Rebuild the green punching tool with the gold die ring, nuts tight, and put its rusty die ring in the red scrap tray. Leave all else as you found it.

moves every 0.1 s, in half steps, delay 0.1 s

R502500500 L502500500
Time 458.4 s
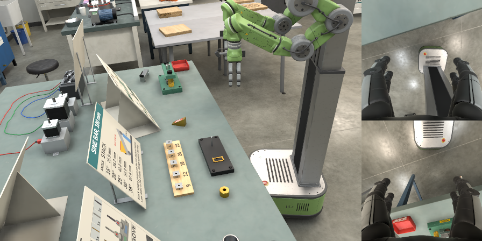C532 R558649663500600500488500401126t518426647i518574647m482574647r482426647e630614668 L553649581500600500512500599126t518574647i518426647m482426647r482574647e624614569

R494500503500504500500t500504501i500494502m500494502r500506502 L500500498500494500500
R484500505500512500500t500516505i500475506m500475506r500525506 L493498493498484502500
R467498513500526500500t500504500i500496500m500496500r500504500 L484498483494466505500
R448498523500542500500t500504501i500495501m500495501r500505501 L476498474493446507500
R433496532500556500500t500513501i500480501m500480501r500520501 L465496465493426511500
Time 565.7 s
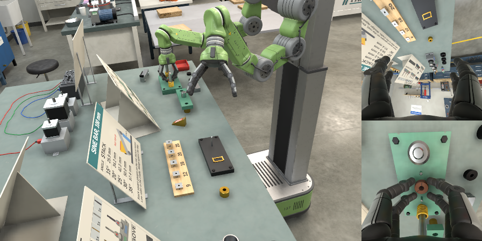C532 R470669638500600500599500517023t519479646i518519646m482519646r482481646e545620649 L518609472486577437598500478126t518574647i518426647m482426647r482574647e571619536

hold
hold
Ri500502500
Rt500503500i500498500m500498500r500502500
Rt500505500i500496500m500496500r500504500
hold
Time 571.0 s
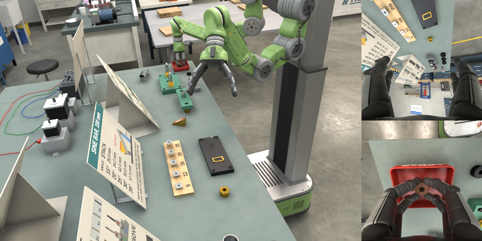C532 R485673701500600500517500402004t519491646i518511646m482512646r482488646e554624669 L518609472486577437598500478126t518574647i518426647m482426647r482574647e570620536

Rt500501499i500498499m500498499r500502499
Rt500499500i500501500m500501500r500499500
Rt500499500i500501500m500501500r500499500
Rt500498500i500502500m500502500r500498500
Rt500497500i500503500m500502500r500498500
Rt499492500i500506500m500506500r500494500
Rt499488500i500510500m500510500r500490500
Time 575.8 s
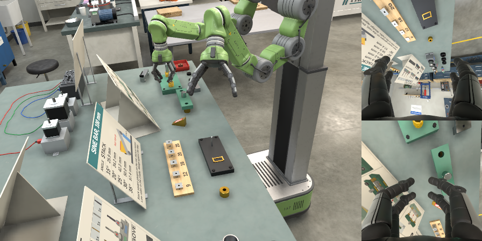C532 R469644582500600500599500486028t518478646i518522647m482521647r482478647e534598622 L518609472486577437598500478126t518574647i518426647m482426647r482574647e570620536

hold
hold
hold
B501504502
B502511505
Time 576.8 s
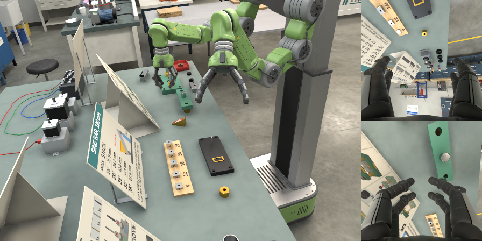C532 R472644563500600500600500490028t518478646i518522647m482521647r482478647e535597608 L526609455489576437598500482126t518574647i518426647m482426647r482574647e575620523

B507550523
B507554525
B507557527
B507559528
B508561529
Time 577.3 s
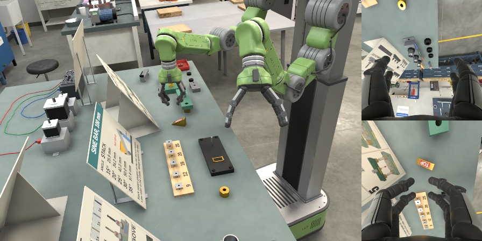C532 R482644521500600500600500499028t518478646i518522647m482521647r482478647e540597573 L545609418495577436600500492126t518574647i518426647m482426647r482574647e587620492

B508562529
B508561529
B508560528
B508558527
B507554526
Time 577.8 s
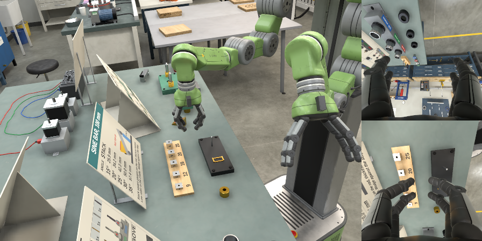C532 R499644472500600500599500510028t518478646i518522647m482521647r482478647e550597531 L573610377501577436600500503126t518574647i518426647m482426647r482574647e606620456

B506550524
B506545521
B506540518
B505534516
B504527513
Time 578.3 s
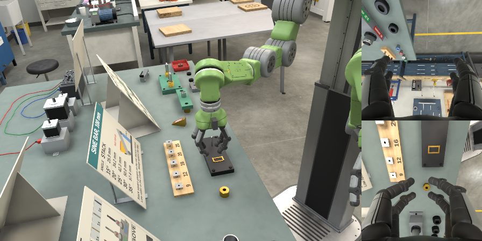C532 R515643438500600500598500519028t518478646i518522647m482521647r482478647e562597500 L597610349507577436599500511126t518574647i518426647m482426647r482574647e624620429

B503519509
B502512506
hold
hold
hold
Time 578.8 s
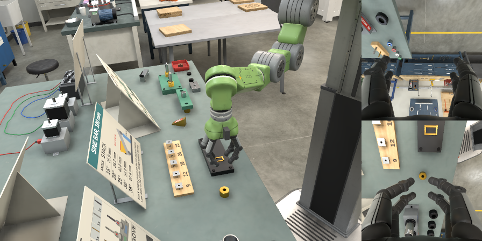C532 R520643428500600500598500521028t518478646i518522647m482521647r482478647e566597488 L604610341508577436599500513126t518574647i518426647m482426647r482574647e631620420

hold
hold
hold
R507508493
R509520487
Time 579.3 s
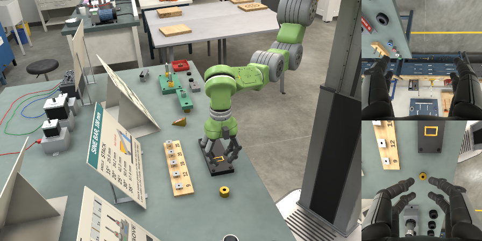C532 R520644428500600500598500521028t518478646i518522647m482521647r482478647e566597488 L604610341508577436599500513126t518574647i518426647m482426647r482574647e631620420

R509538487
R509556489
R508568495
R504566500
R502552504
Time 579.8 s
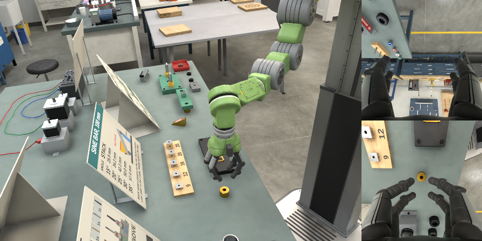C532 R522658425500600501598500521028t518478646i518522647m482521647r482478647e567604486 L604609342508577436599500513126t518574647i518426647m482426647r482574647e631620420

R500534504
R500518504
R500508504
L500498504
hold
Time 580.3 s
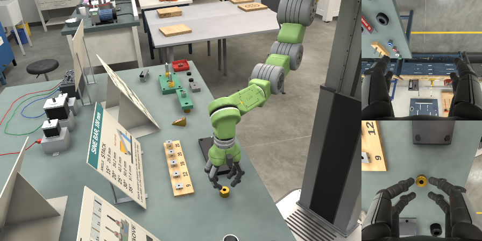C532 R522665425500600500598500521028t518478646i518522647m482521647r482478647e568609487 L604609342508577436599500513126t518574647i518426647m482426647r482574647e631620420

hold
hold
hold
R500498504
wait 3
R502506504
R502518504
R500532504
R500540502
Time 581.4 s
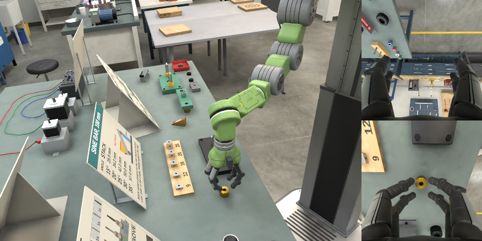C532 R522668425500600500598500521028t518478646i518522647m482521647r482478647e568610487 L604609342508577436599500513126t518574647i518426647m482426647r482574647e631620420

R500532502
R500520504
R500508504
R502502504
hold
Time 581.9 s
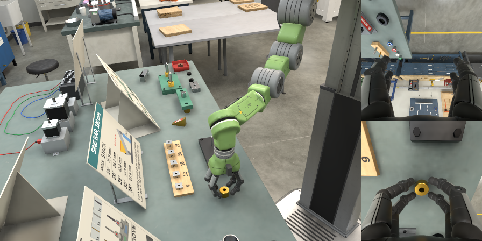C532 R522674425500600500598500521028t518478646i518522647m482521647r482478647e568612488 L604609342508577436599500513126t518574647i518426647m482426647r482574647e631620420

hold
Rt500502501i500497500m500496500r500504500
Rt500504501i500495500m500494500r500506500
Rt500505500i500495500m500494500
Rt500506500i500495500m500494500r500506500
Rt500506500i500495500m500494500r500506500
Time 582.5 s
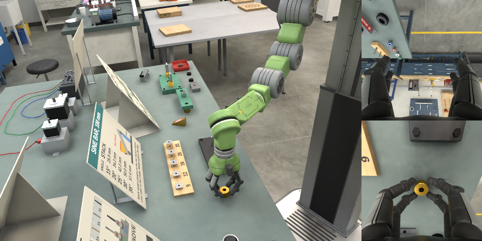C532 R522674425500600500598500521020t518481647i518518647m482517647r482483647e568612488 L604609342508577436599500513126t518574647i518426647m482426647r482574647e631620420

Rt500505500i500495500m500494500r500506500
Rt500506500i500495500m500499499r500500499
Rt500500499i500497500
Rt500504498i500495498m500492497r500508497
Rt500505497i500493496m500489496r500512496
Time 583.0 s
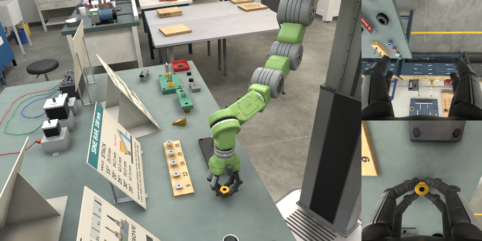C532 R522674425500600500598500521010t518487647i518513647m482514647r482486647e568612488 L604609342508577436599500513126t518574647i518426647m482426647r482574647e631620420

Rm500490497r500511497
Rt500505498r500508497
Ri500494498r500507498
hold
hold
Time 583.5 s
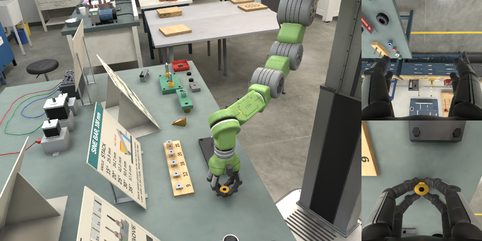C532 R522675425500600500598500521007t519488646i518512646m482511647r482489646e568613488 L604609342508577436599500513126t518574647i518426647m482426647r482574647e631620420

R500488502
R500474502
R500450504
R502428504
R502412502t499505498i500493497m500492497r500508497
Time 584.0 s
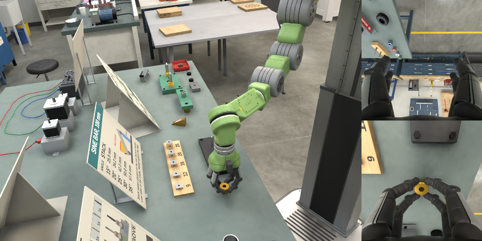C532 R522669425500600500598500521007t519488646i518512646m482511647r482489647e568611488 L604610342508577436599500513126t518574647i518426647m482426647r482574647e631620420

R502404502t499506498i500492497m500491496r500509496
R500408502i500491497m500490496r500510496
R500422502
R500446502
R500468502
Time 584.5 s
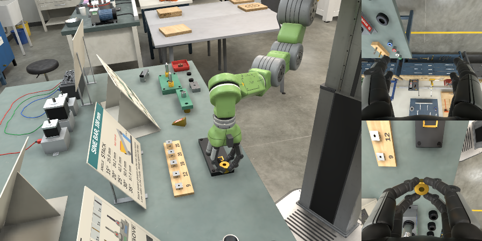C532 R522646425500600500598500521007t519489646i518511646m482511646r482489646e567600486 L604609342508577436599500513126t518574647i518426647m482426647r482574647e631620420

R500484504
hold
hold
hold
hold
B499495498
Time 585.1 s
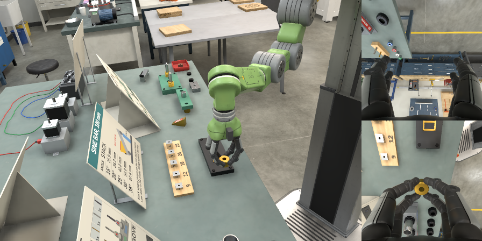C532 R522642425500600500598500521006t519489646i518511646m482511646r482489646e567597486 L604609342508577436599500513126t518574647i518426647m482426647r482574647e631620420

B497487494
B495478490
B494470486
B492461482
B490454478
